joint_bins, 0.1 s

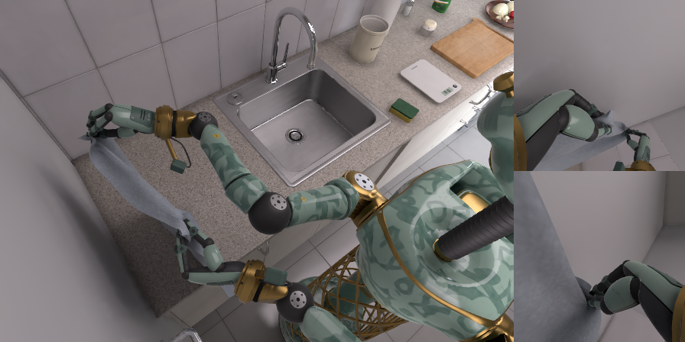R joints 115 4 -94 90 -13 64 87, 456 -541 1387, 75 -48 -44, 37 -24 90, 0, tips 12 32 104, 18 39 105, 4 37 105. L joints 113 -13 87 66 23 18 20, 416 -280 1390, -11 -97 23, -95 17 27, 0, tips 14 -33 105, 18 -42 105, 4 -35 104. Torso joints 831. Camera 453 -81 1867, -35 -39 -85, -80 60 5

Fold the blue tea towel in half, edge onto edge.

127 128 128 126 139 128 124 0 128 128 128 128 128 128 128 128 128 133 127 127 124 125 128 125 0 128 128 128 128 128 128 128 128 128 128
